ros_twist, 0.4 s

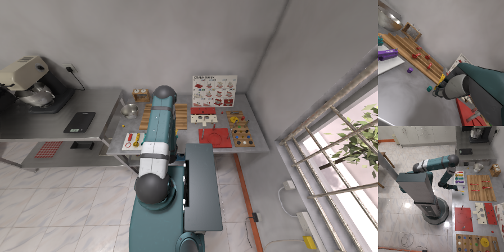R 54 -383 87, -1 -39 -92, -6 -92 39, 0, tips 18 42 125, 17 52 126, 7 43 65. Base. Head -90 53. Camera -61 99 922, 0 -60 -80, -100 0 0

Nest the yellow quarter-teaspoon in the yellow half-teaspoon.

twist: {linear: {x: 0.000, y: 0.000, z: 0.000}, angular: {x: 0.00, y: 0.00, z: 0.00}}
gripper: {position: 0.000}
thumb: {thumb_x: 0.000, thumb_y: 0.000, thumb_z: 0.000}
index: {index_x: 0.000, index_y: 0.000, index_z: 0.000}
middle: {middle_x: 0.000, middle_y: 0.000, middle_z: 0.000}
cmd_vel: {linear: {x: 0.256, y: 0.000}, angular: {z: 0.006}}
head: {pan: 0.00, tilt: 0.00}
